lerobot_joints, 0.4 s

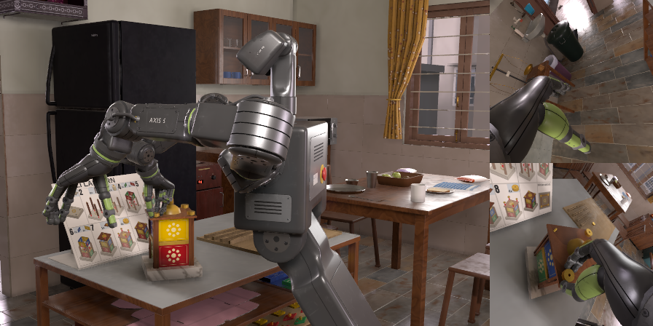R joints 110 23 -121 96 95 -101 161, 466 -193 209, 0 0 -100, -7 -100 0, 22, tips 16 27 124, 24 64 125, 6 66 125, -10 43 56, -22 42 51. L joints 57 119 -45 135 96 -55 26, 314 400 326, 1 0 -100, -100 0 -1, 96, tips 15 12 123, 21 -106 124, 4 -106 125, -13 -107 122, -28 -104 102. Torso joints 448. Base. Camera -313 1326 574, 31 -94 -12, -95 -31 1
{"right_j1.pos": 110.1, "right_j2.pos": 22.7, "right_j3.pos": -121.4, "right_j4.pos": 96.5, "right_j5.pos": 94.6, "right_j6.pos": -100.6, "right_j7.pos": 160.9, "right_grip.pos": 23, "right_thumb_x.pos": 16.3, "right_thumb_y.pos": 27.5, "right_thumb_z.pos": 124.3, "right_index_x.pos": 23.8, "right_index_y.pos": 64.1, "right_index_z.pos": 125.1, "right_middle_x.pos": 6.3, "right_middle_y.pos": 65.8, "right_middle_z.pos": 125.0, "right_ring_x.pos": -10.1, "right_ring_y.pos": 42.9, "right_ring_z.pos": 55.9, "right_little_x.pos": -21.8, "right_little_y.pos": 41.7, "right_little_z.pos": 50.6, "left_j1.pos": 57.3, "left_j2.pos": 119.4, "left_j3.pos": -45.3, "left_j4.pos": 134.6, "left_j5.pos": 96.2, "left_j6.pos": -55.4, "left_j7.pos": 26.2, "left_grip.pos": 100, "left_thumb_x.pos": 15.1, "left_thumb_y.pos": 12.0, "left_thumb_z.pos": 123.1, "left_index_x.pos": 21.1, "left_index_y.pos": -105.7, "left_index_z.pos": 124.2, "left_middle_x.pos": 4.0, "left_middle_y.pos": -106.2, "left_middle_z.pos": 125.3, "left_ring_x.pos": -12.5, "left_ring_y.pos": -106.9, "left_ring_z.pos": 121.5, "left_little_x.pos": -28.1, "left_little_y.pos": -104.4, "left_little_z.pos": 102.2, "t1.pos": 447.6, "forward.pos": 0.0, "left.pos": 0.0, "turn_left.pos": 0.0}

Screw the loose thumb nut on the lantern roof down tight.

{"right_j1.pos": 115.9, "right_j2.pos": 34.8, "right_j3.pos": -125.6, "right_j4.pos": 118.6, "right_j5.pos": 67.2, "right_j6.pos": -82.5, "right_j7.pos": 126.0, "right_grip.pos": 35, "right_thumb_x.pos": 15.3, "right_thumb_y.pos": 22.8, "right_thumb_z.pos": 124.2, "right_index_x.pos": 23.8, "right_index_y.pos": 70.7, "right_index_z.pos": 125.4, "right_middle_x.pos": 6.3, "right_middle_y.pos": 70.2, "right_middle_z.pos": 125.1, "right_ring_x.pos": -10.1, "right_ring_y.pos": 40.7, "right_ring_z.pos": 63.6, "right_little_x.pos": -22.0, "right_little_y.pos": 39.9, "right_little_z.pos": 55.8, "left_j1.pos": 57.2, "left_j2.pos": 119.2, "left_j3.pos": -45.3, "left_j4.pos": 134.6, "left_j5.pos": 96.0, "left_j6.pos": -55.4, "left_j7.pos": 26.3, "left_grip.pos": 100, "left_thumb_x.pos": 15.0, "left_thumb_y.pos": 12.0, "left_thumb_z.pos": 123.1, "left_index_x.pos": 21.1, "left_index_y.pos": -105.6, "left_index_z.pos": 124.2, "left_middle_x.pos": 4.0, "left_middle_y.pos": -106.2, "left_middle_z.pos": 125.3, "left_ring_x.pos": -12.6, "left_ring_y.pos": -106.9, "left_ring_z.pos": 121.5, "left_little_x.pos": -28.2, "left_little_y.pos": -104.4, "left_little_z.pos": 102.2, "t1.pos": 447.8, "forward.pos": 0.1, "left.pos": 0.1, "turn_left.pos": 0.0}
